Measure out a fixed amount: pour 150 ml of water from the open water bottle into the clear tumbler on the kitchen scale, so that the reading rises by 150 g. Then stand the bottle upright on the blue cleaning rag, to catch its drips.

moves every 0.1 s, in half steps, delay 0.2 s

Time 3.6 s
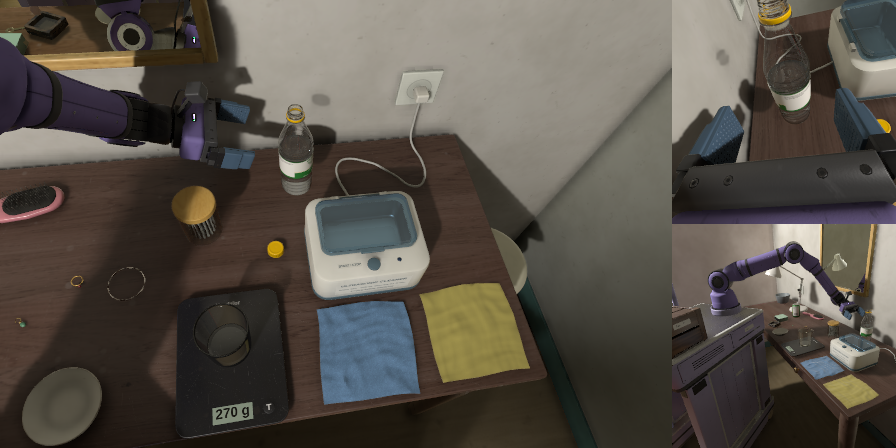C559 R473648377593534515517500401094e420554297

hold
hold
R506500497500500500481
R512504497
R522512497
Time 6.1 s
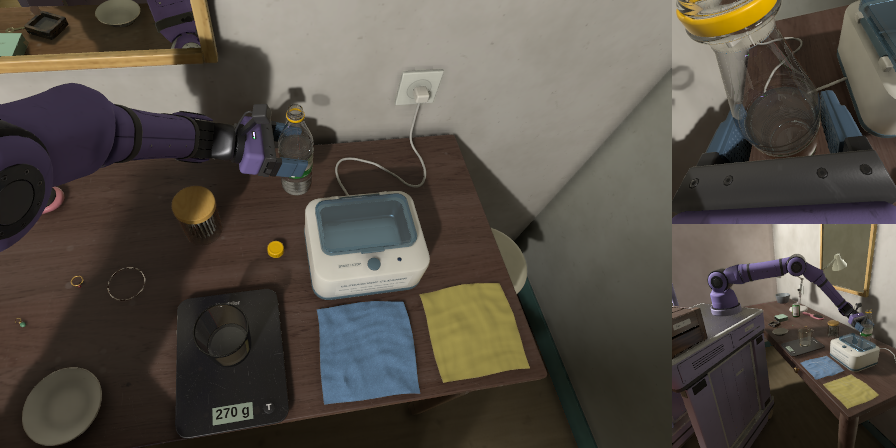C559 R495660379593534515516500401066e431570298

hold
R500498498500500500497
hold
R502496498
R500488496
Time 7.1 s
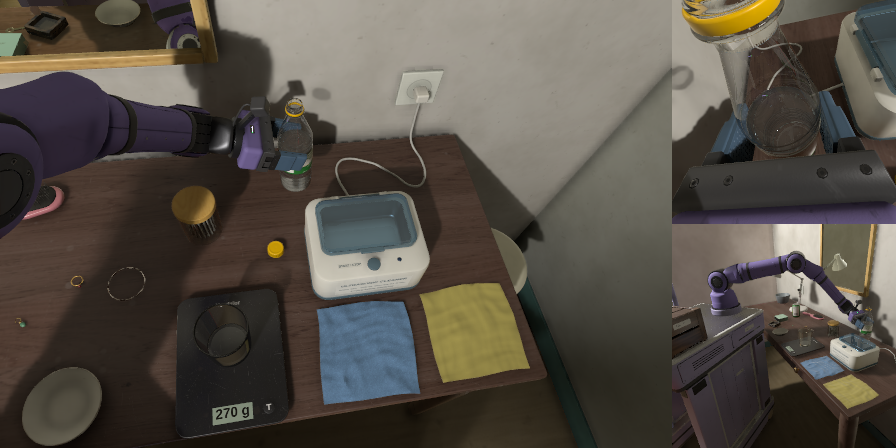C559 R495653378593534514515500401062e431563296

R488430465519522510500
R486448463524522511500
R486460463527522511500
R486470463529520511500
R487478461529520509500
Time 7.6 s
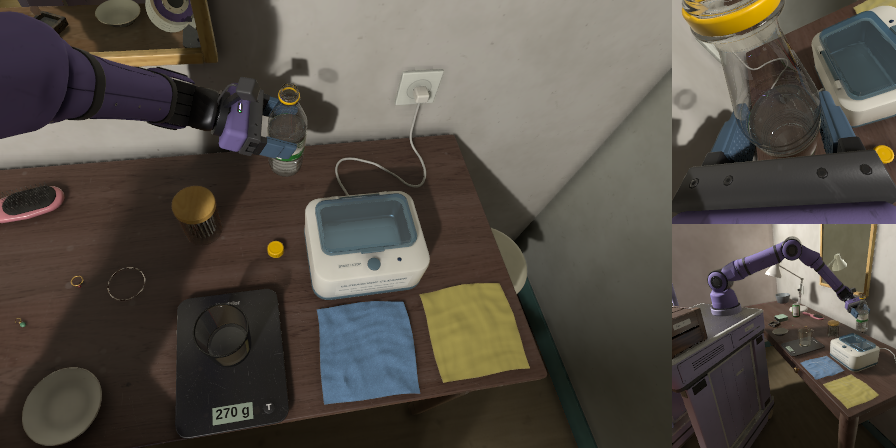C559 R491637369591541504496519402062e432545290

R485484459529518509500
R483490456531518508500e510466479
R482496454531518506500
R482504452529518505500
R480508452531518504500
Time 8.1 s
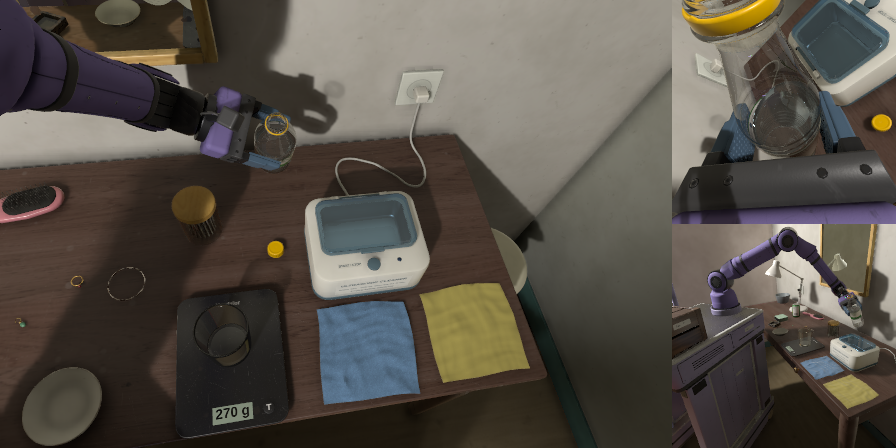C559 R487634360588547501479543412062e433537286

R482516450531520504500
R482520448530520502500e507490491
R481528446530518502500
R481532444530518500500
R481536442532516498500
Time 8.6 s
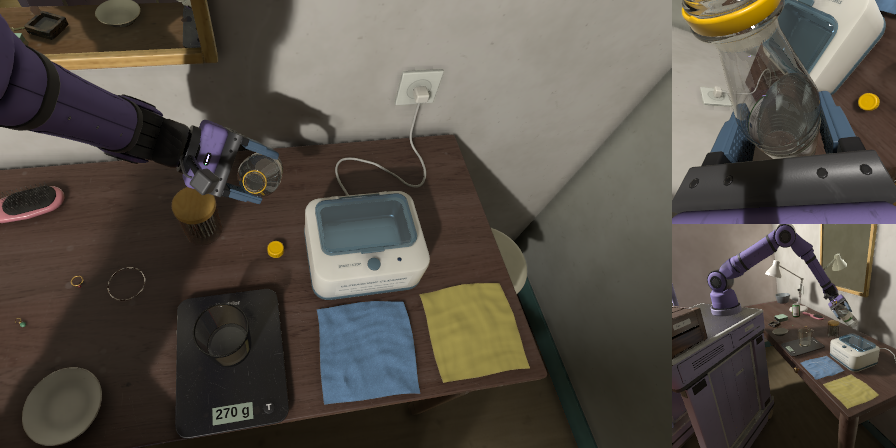C559 R482640345587549500463566435062e434531282

R481540442532514498500
R483542442532514498500e508512503
R483542442532512498500e510516503
R488534449530506496500e508514503
R491524459524504497500
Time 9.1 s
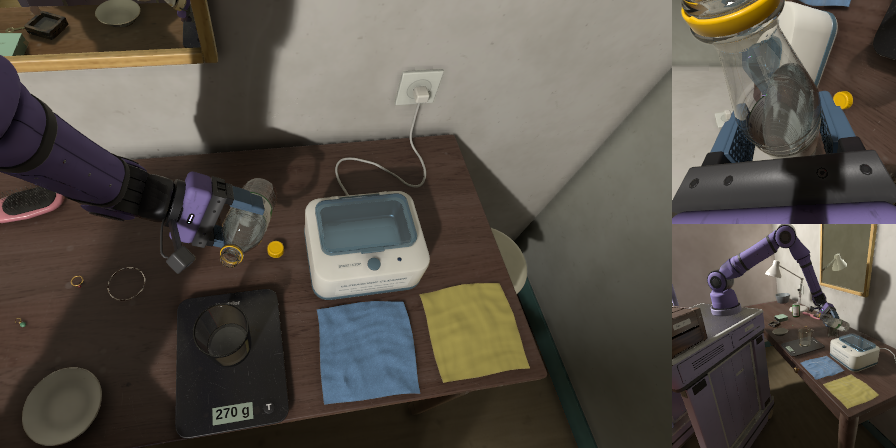C559 R477652330588547503457582463062e435533283

R494516470518502498500
R496510480512500499500
hold
hold
hold
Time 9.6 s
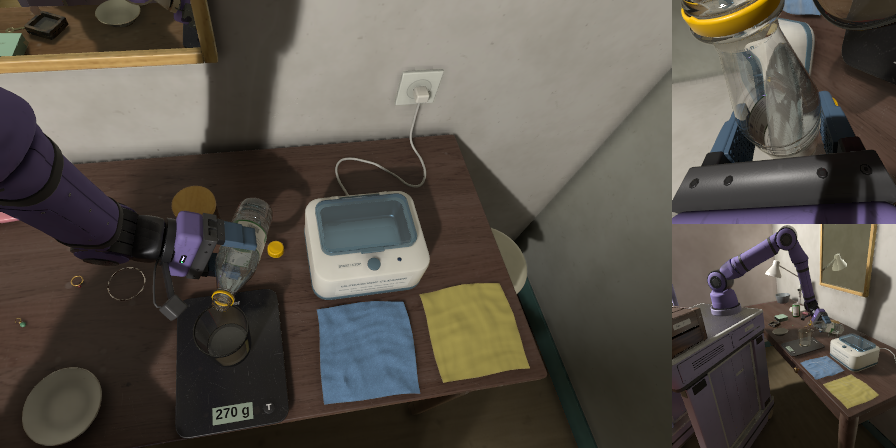C559 R475656323589545509459588475062e436535284

R500496496
hold
hold
hold
R500496498502500500500
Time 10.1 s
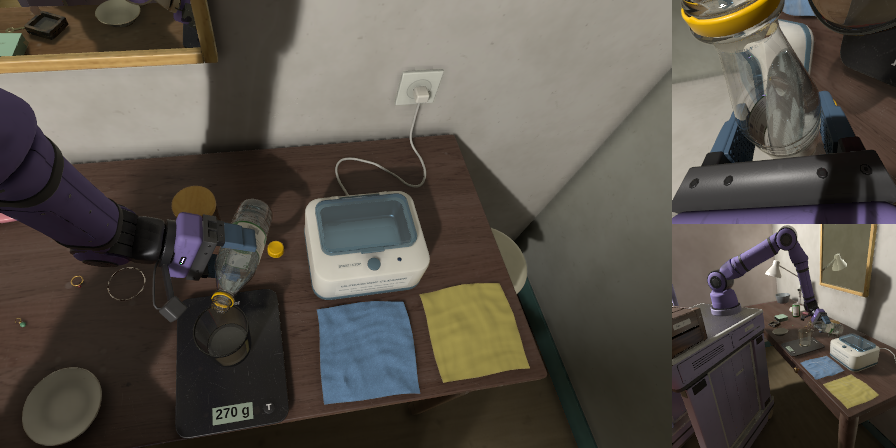C559 R475656323589545508458588475062e436535284

hold
hold
hold
hold
hold
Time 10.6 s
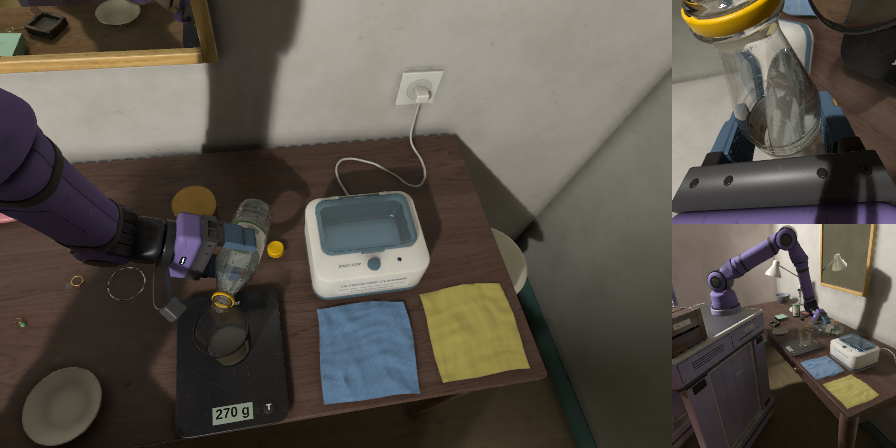C559 R475656323589545508458588476062e436535284

hold
hold
R499492494508500499500
R499488492514500498500
R499484492518500496500
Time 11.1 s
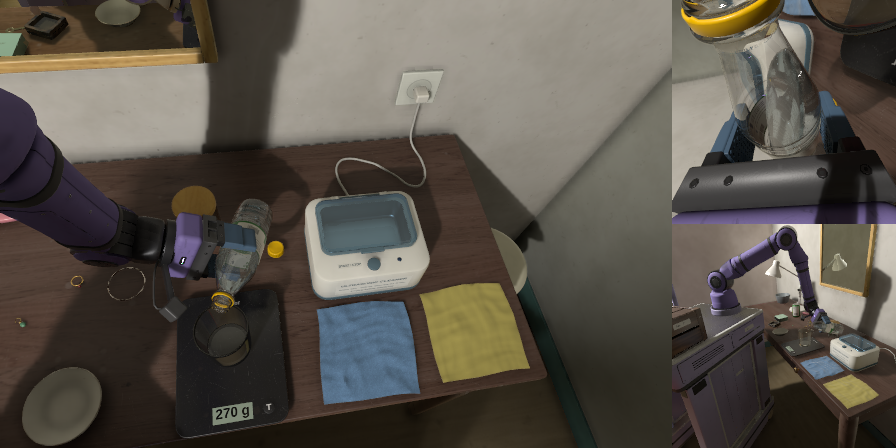C559 R475656323589544509459588477062e436535283

R500484496520500496500
R500486496520500498500
R500486496520500498500
R500486498516500498500
R500488498512500499500
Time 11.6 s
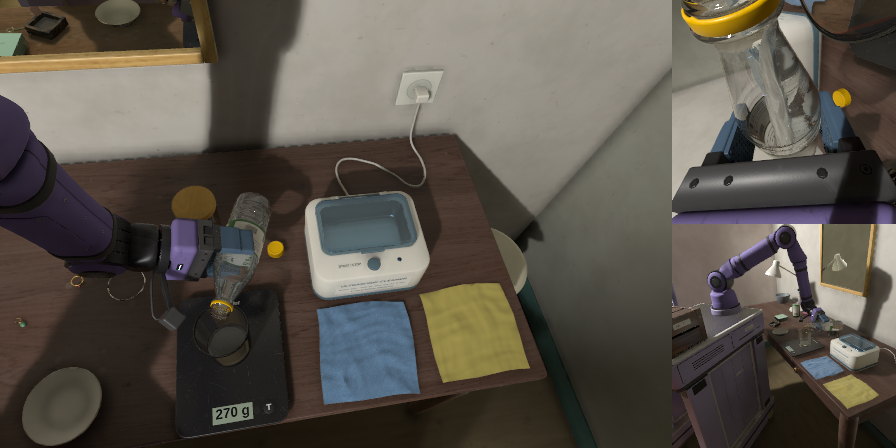C559 R475653322590540516461592493062e436533282

R500490496508500499500
R500492496506500497500
R500494498
R500494498502500500500
R500494498504500500500
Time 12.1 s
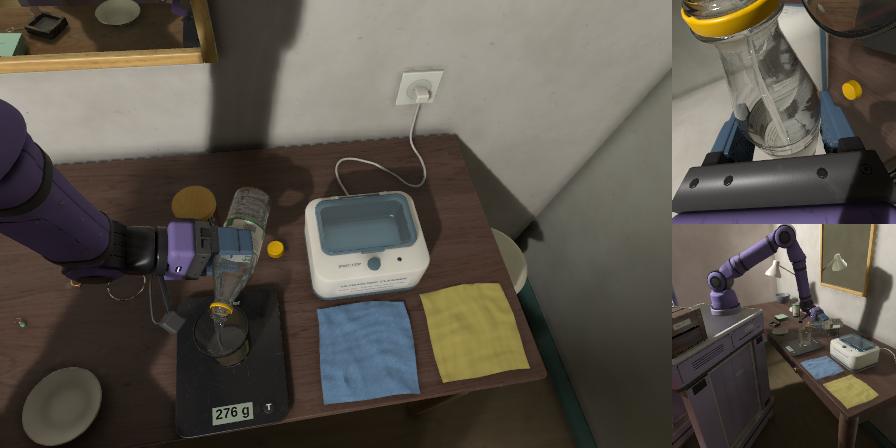C559 R475652322591537519462593499062e436532282

R500494498
hold
R500494498
R500494498502500500500
hold
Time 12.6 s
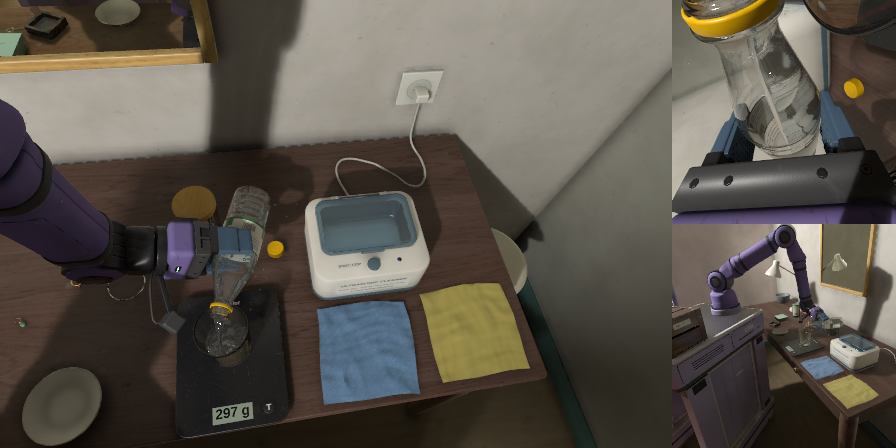C559 R475651322591537520462593500062e436532282

R500496496504500500500
hold
hold
hold
hold
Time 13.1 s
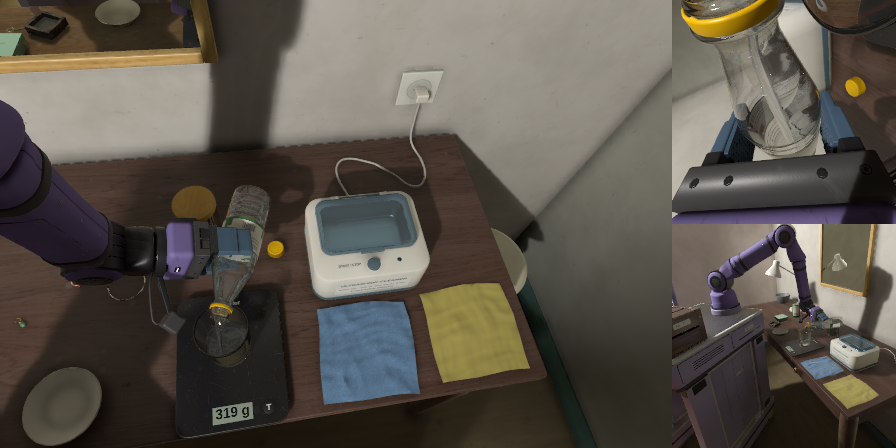C559 R475651322591536520462593502062e436532282

hold
R500496498
hold
hold
hold
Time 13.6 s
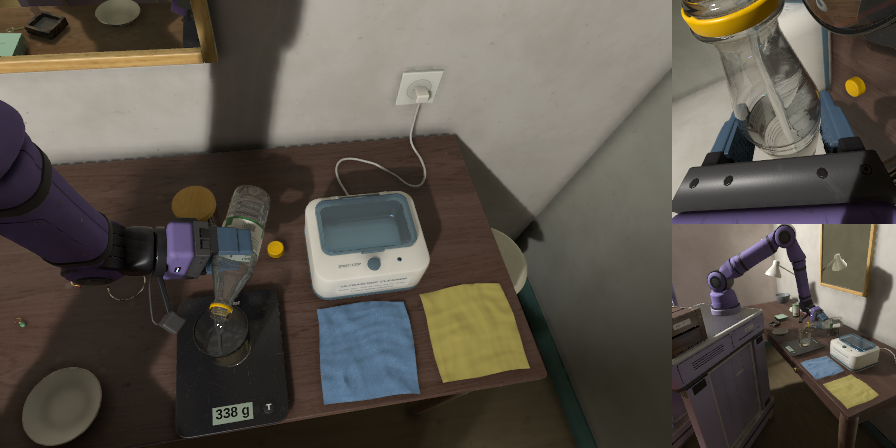C559 R475651322591536520462593502062e436532282

R500494498502500500500
R500492498504500500500
R500492498504500500500
R500494498504500500500
hold
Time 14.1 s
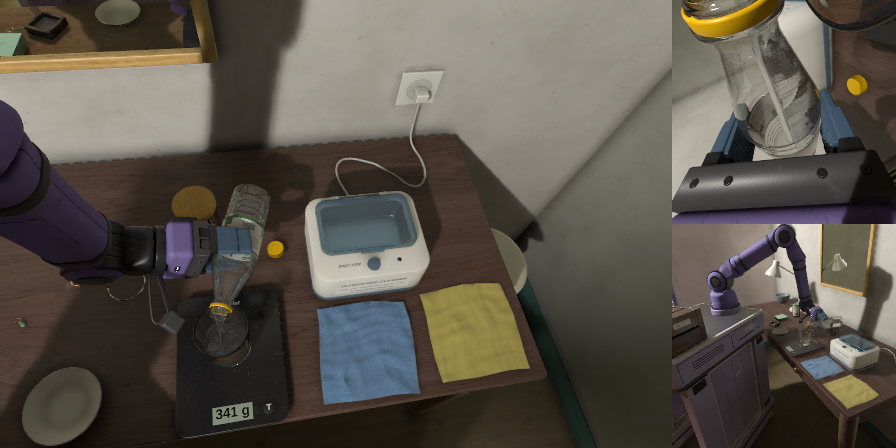C559 R475650322591536521463593503062e436532282

hold
hold
hold
hold
hold
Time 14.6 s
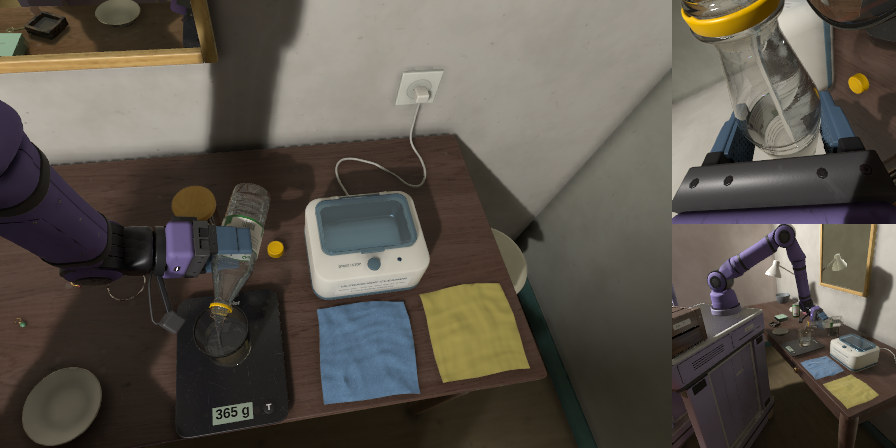C559 R475650322591536521463593504062e436532281

hold
hold
hold
hold
hold
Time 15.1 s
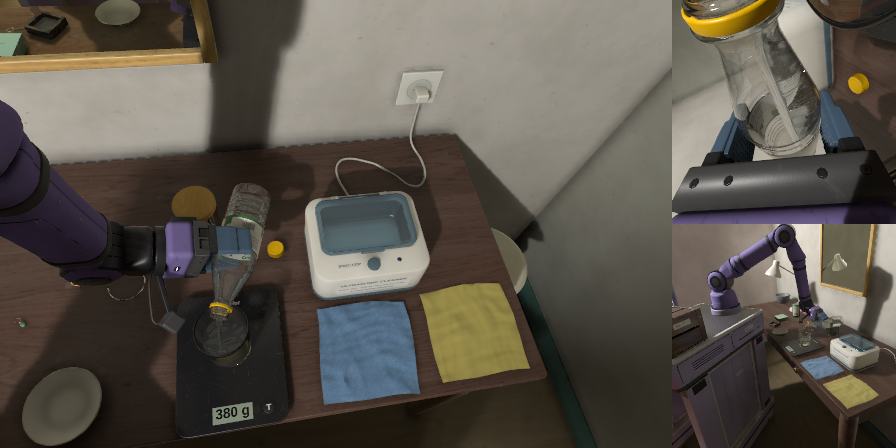C559 R475650322591536521463593504062e436532281

hold
hold
hold
hold
hold
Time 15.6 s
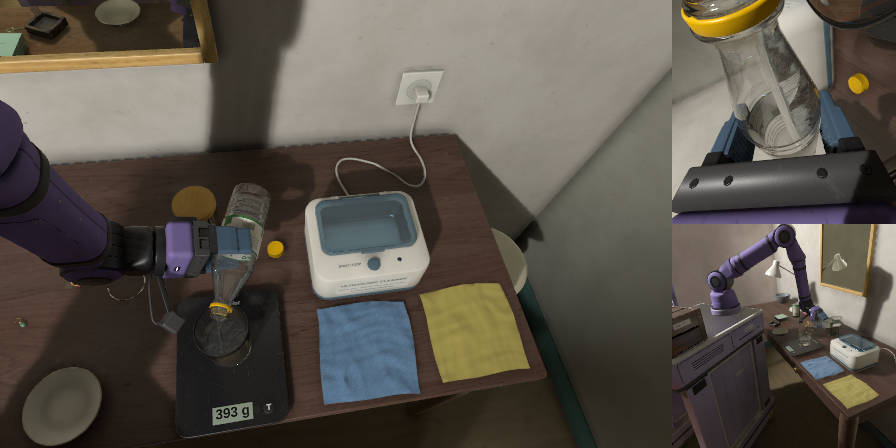C559 R475650322591536521463593504062e436532281

hold
hold
hold
hold
hold
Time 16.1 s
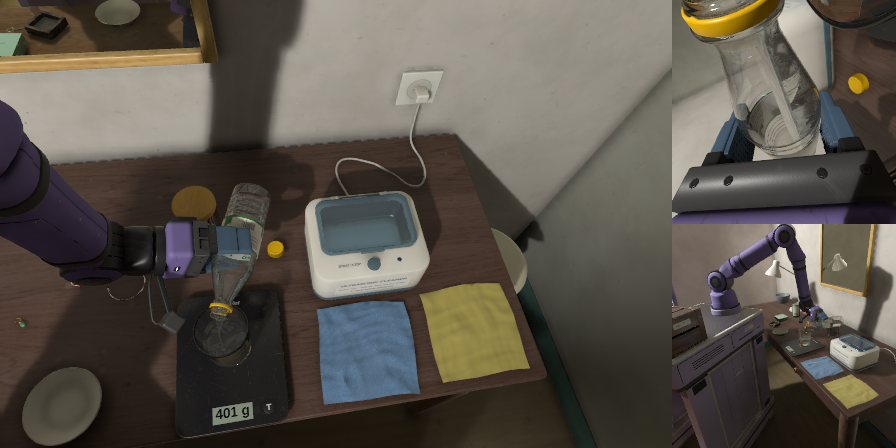C559 R475650322591536521463593504062e436532281

hold
hold
hold
hold
hold
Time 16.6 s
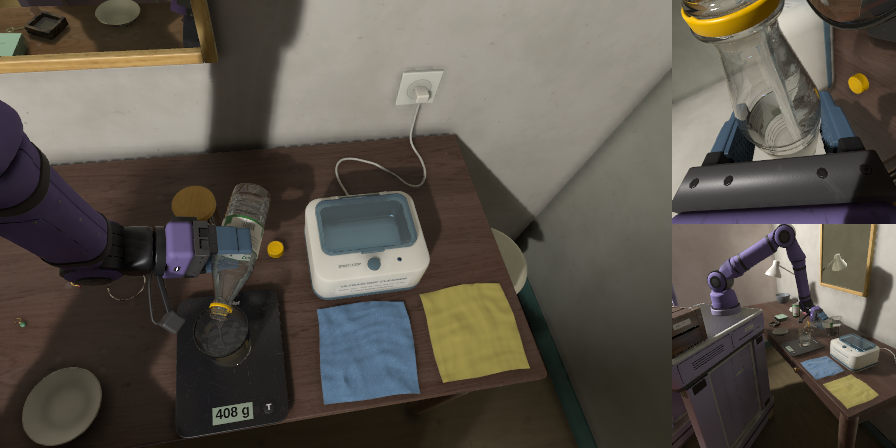C559 R475650322591536521463593504062e436532281

hold
hold
R500496496
R500496496502500500500
hold
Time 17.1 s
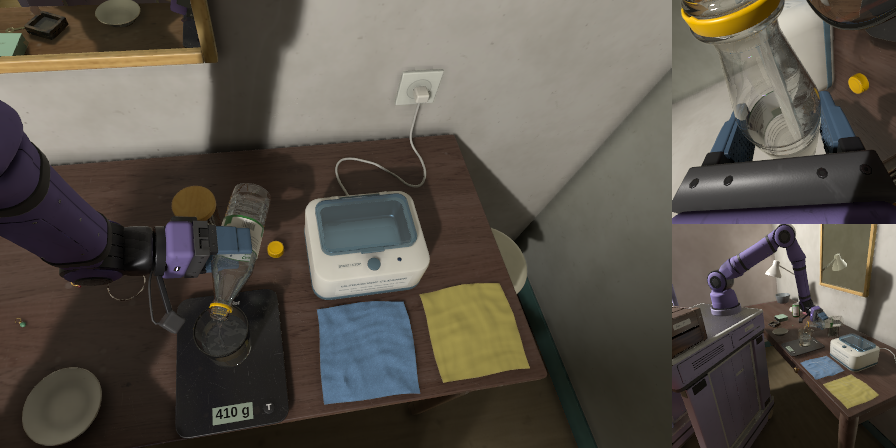C559 R475650322591536521463593504062e436532281

R500496498
R500498498498500500500
R500508498486500502500
R500520498474500503500e503514506
R500520500472500503500
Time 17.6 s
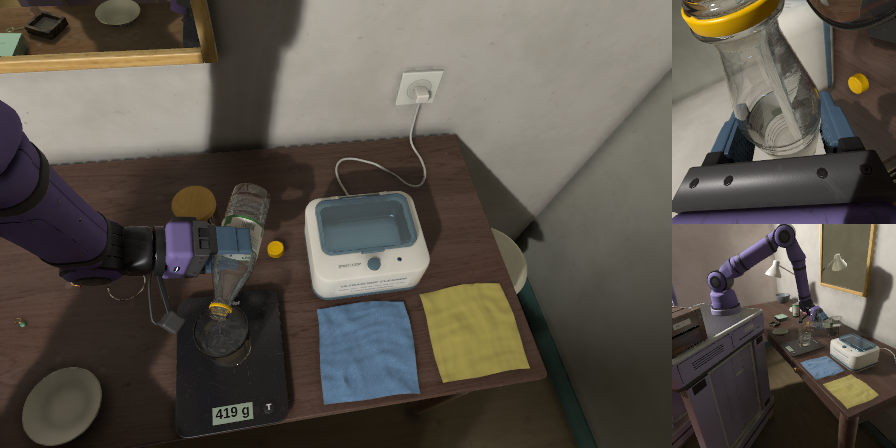C559 R475651322591537520462593500062e436532282

R500512500474500503500
R500508500476500503500
R502506498476500505500
R510492501474500505500
R521472504474498503500
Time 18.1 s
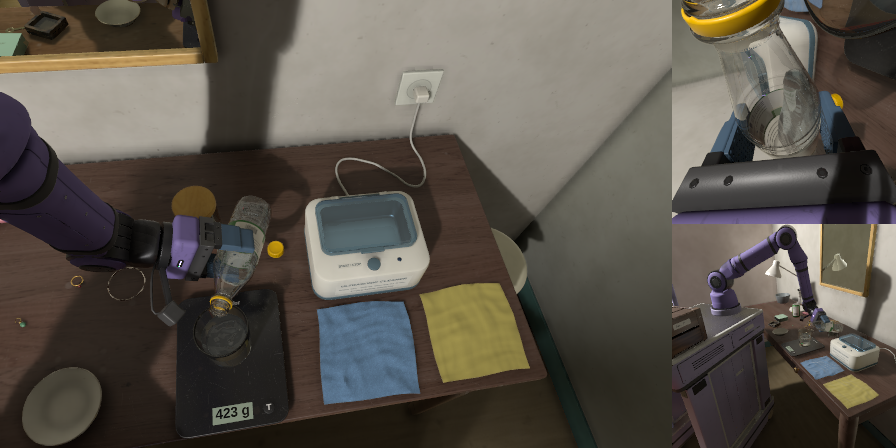C559 R475655323590543510459589479062e435534283

R528456497472494503500
R535444490470490502500e508456469
R538442481470486502500
R540442477470482502500
R539444473472480499500
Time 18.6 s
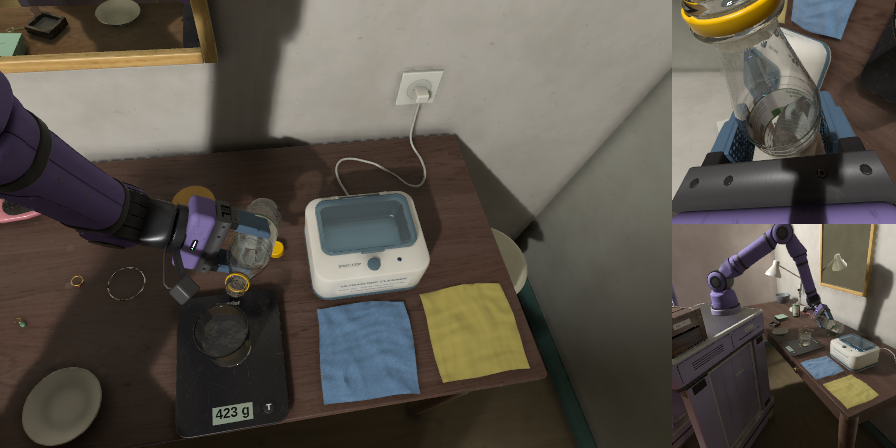C559 R483645322587548502459576450062e436525277

R539444471474480499500
R539450469475480497500
R542454467473480497500e508464463
R544458465473478495500
R546462464473478495500
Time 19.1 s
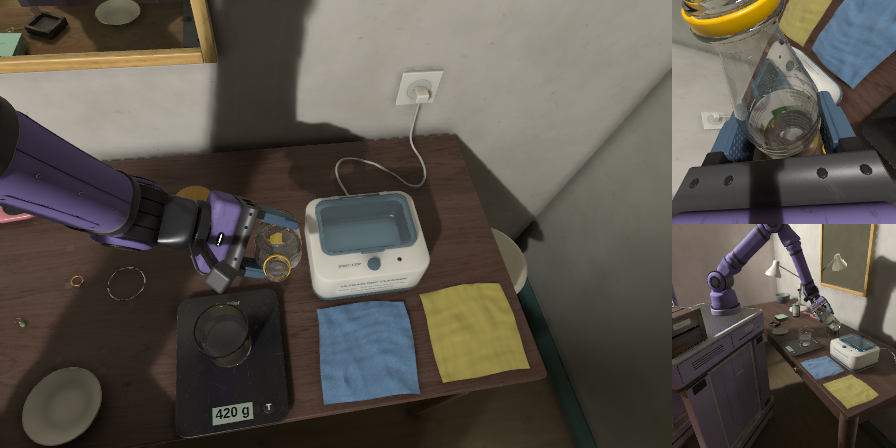C559 R492633315587549506470562427062e436515269

R544470467475478493500
R544476465475478491500
R542484467475478491500
R542490467475480491500
R543498469475478489500e521504489
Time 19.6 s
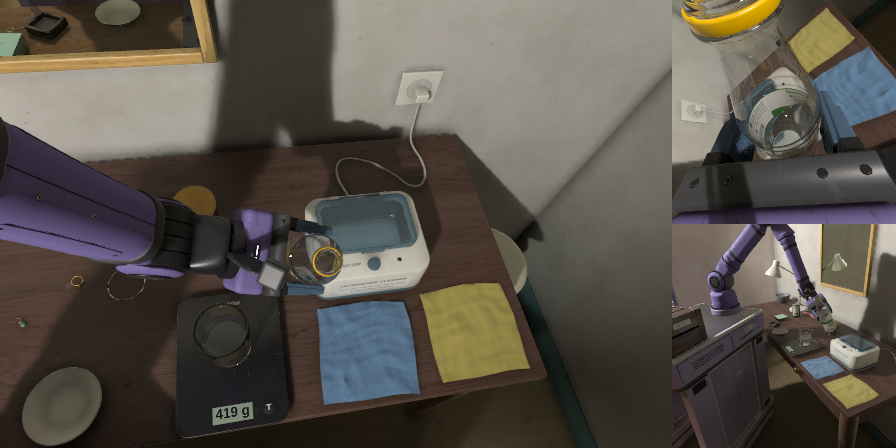C559 R506625306588546513493539408062e438507260

R541506473476478489500e526512495
R539514473476478487500e527520503
R537522475476478487500
R538532477478476486500
R538542479482476486500
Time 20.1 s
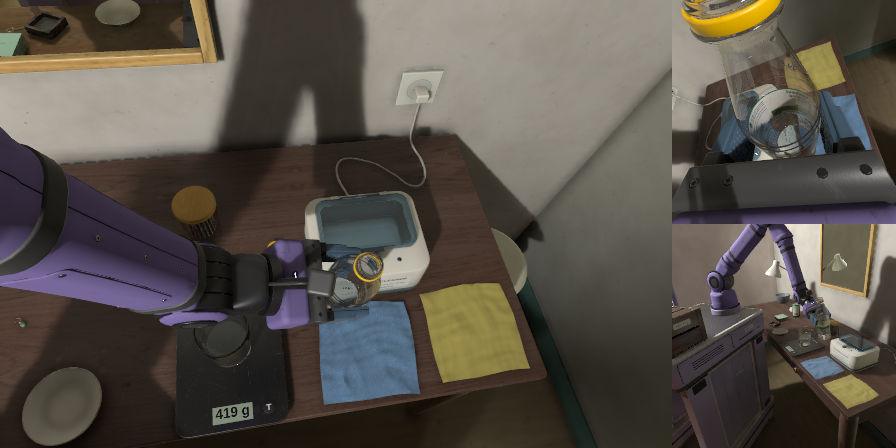C559 R517628299589540521516516403062e444511260

R538560479484476488500
R534574484489476489500
R527578487493480493500
R517572490498488496500
R511558493e535554508
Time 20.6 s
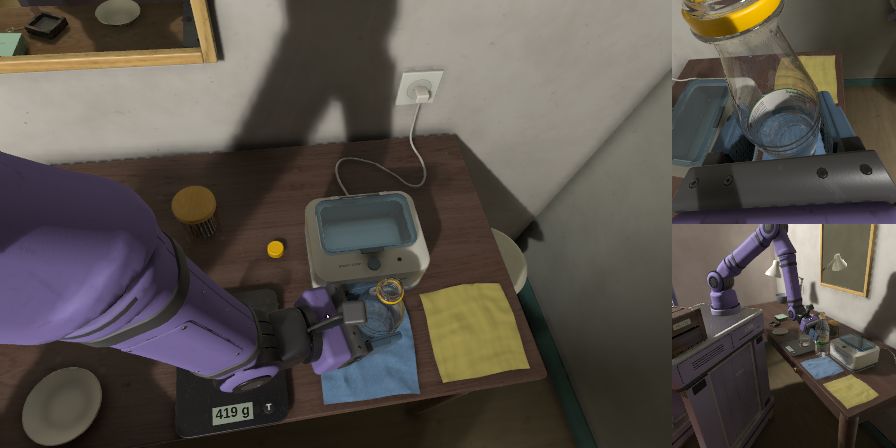C559 R526646295587534536538501407062e457527264

R505544495500498500500
R504530498
R502522496
R500508498
R500500498
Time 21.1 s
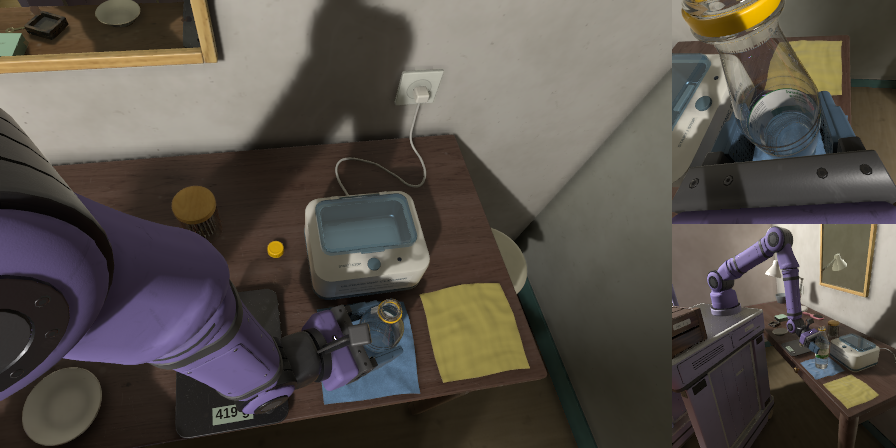C559 R528657294586534538540500408062e463537266

hold
hold
hold
R500500498
R500504498
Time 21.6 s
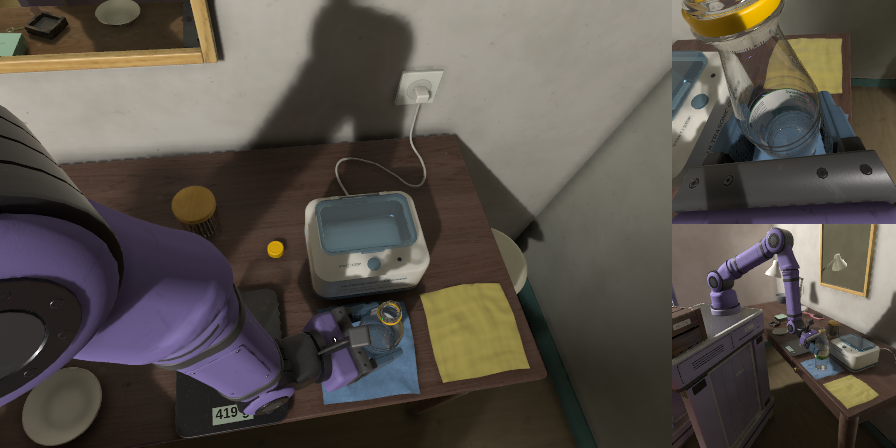C559 R528658294586534538540500408062e463539266

R500506498
R500508498
R500508498
R498498498
hold
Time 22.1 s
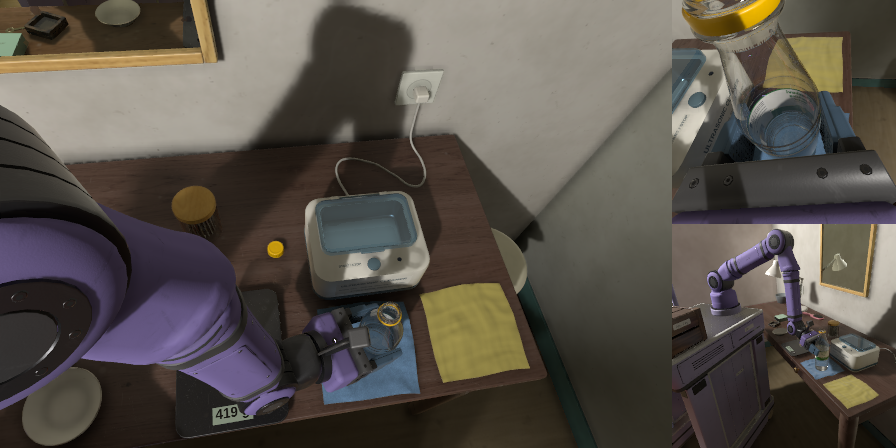C559 R528660294586534538540500408062e463540267

R500498498
hold
hold
hold
R500498496500500500532
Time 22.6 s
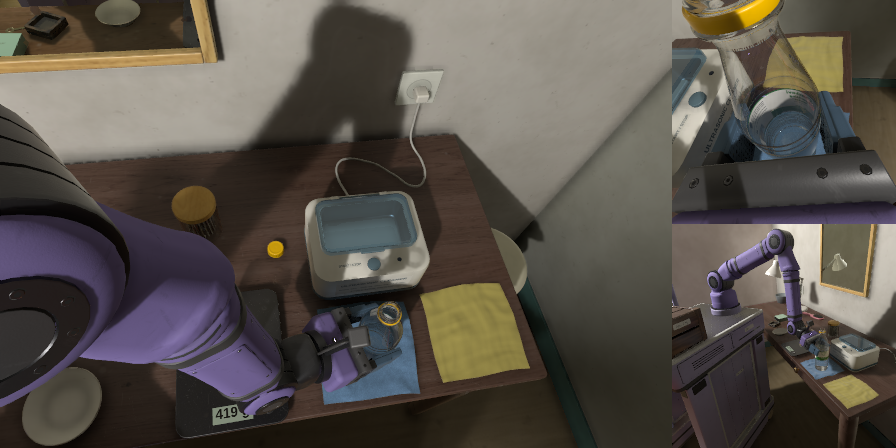C559 R528660294586534538540500408062e463540267

hold
hold
hold
hold
hold
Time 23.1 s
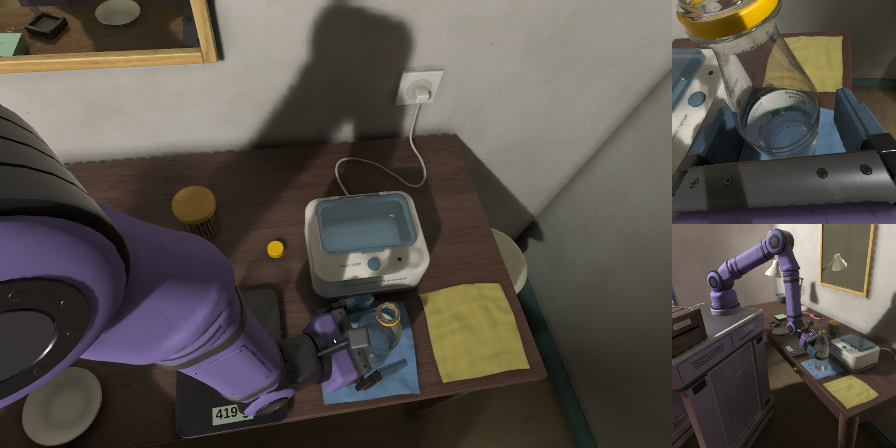C559 R528660294586534538540500408094e463540267

hold
R493494495
R485488492
R470476485
R457466479
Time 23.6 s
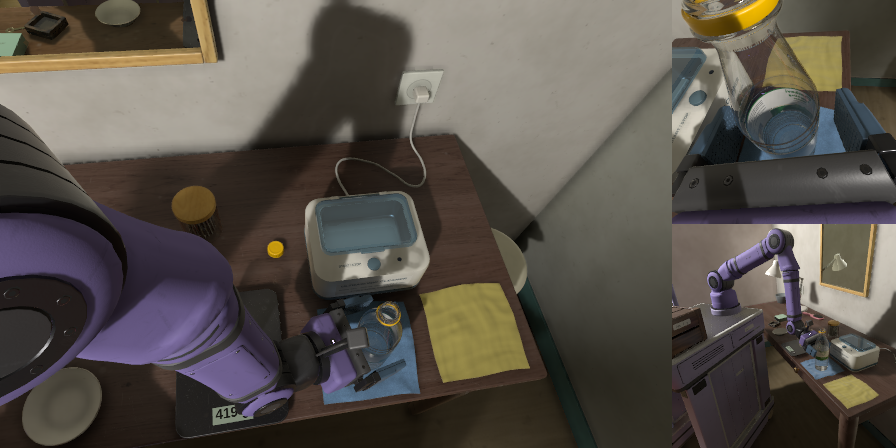C559 R527659293586534538540500408094e463539267

R447454474
R440442473
R445440474
R455444477e471444479
R468460484
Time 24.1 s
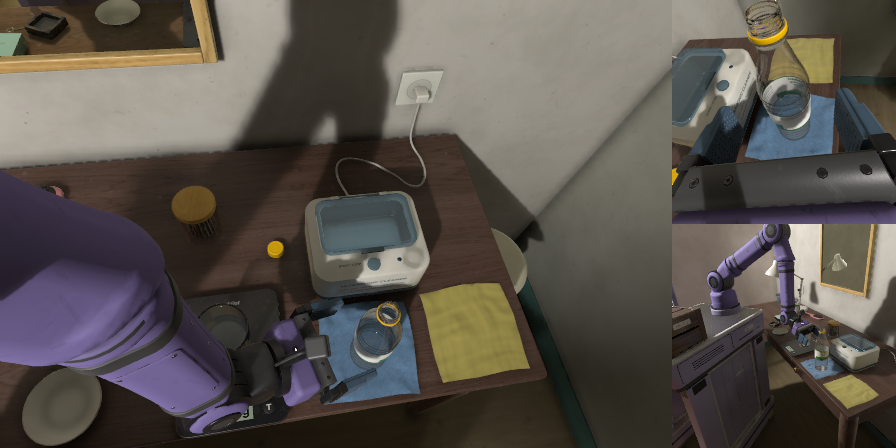C559 R513646287586534538540500408094e454525264

R480472488
R489486493
hold
hold
hold
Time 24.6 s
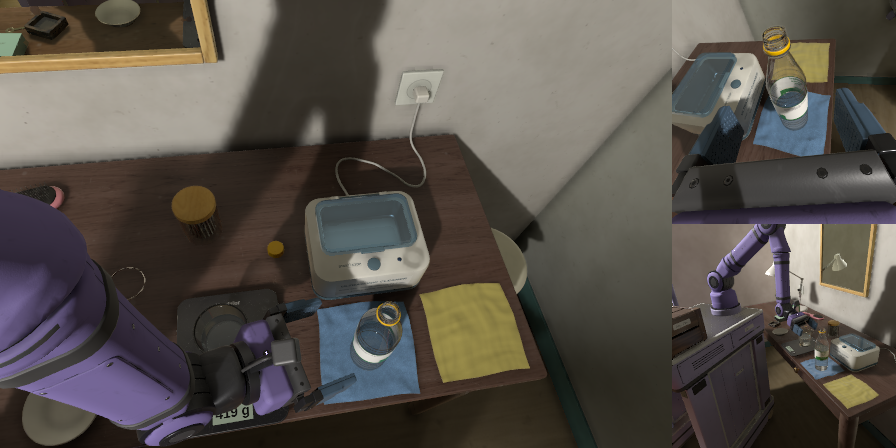C559 R508640285586534538540500409094e451518262

hold
hold
hold
hold
hold
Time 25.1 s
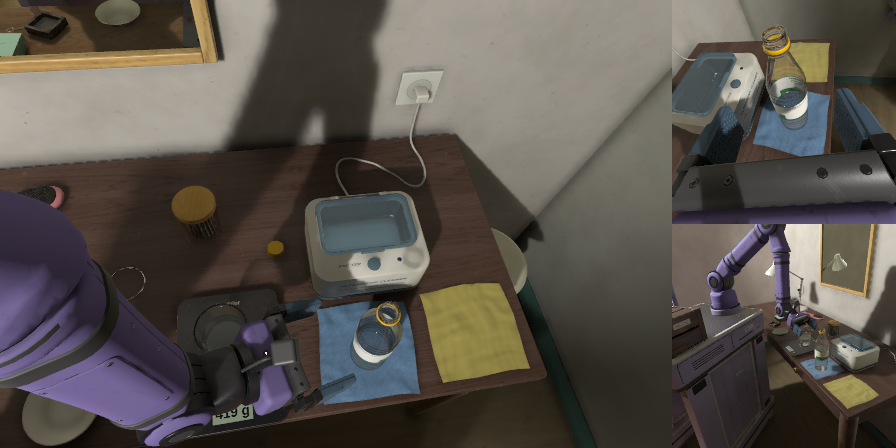C559 R508640285586534538540500408094e451519262

hold
hold
hold
hold
hold
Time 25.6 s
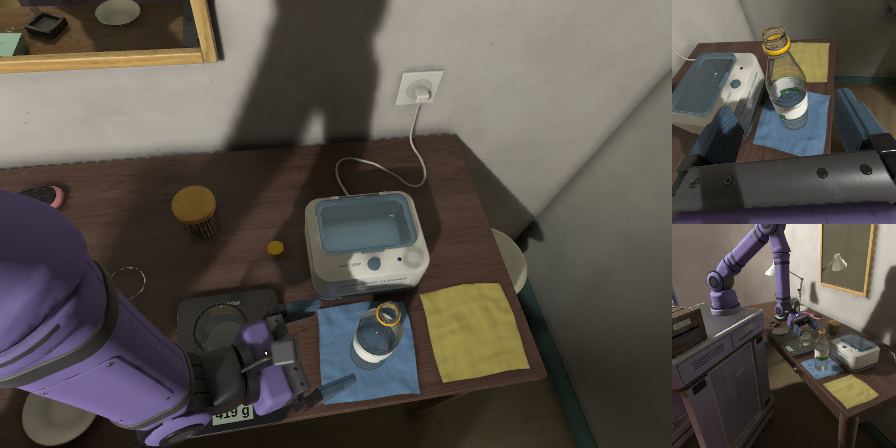C559 R508640285586534538540500408094e451519262

hold
hold
hold
hold
hold
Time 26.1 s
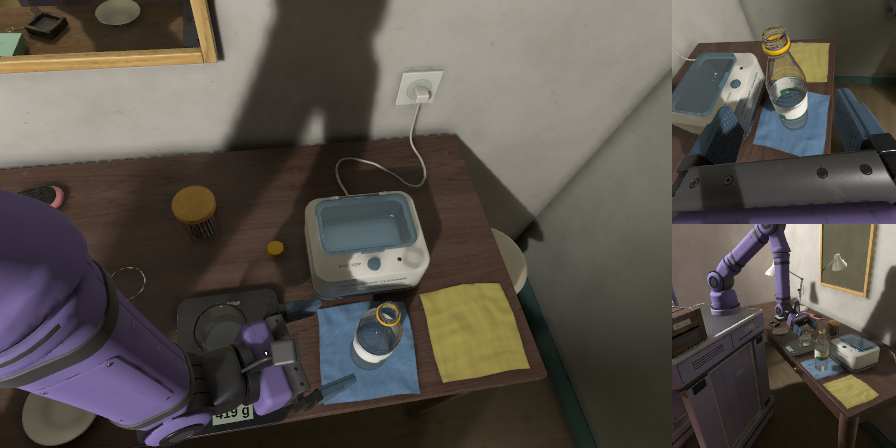C559 R508640285586534538540500408094e451519262

done
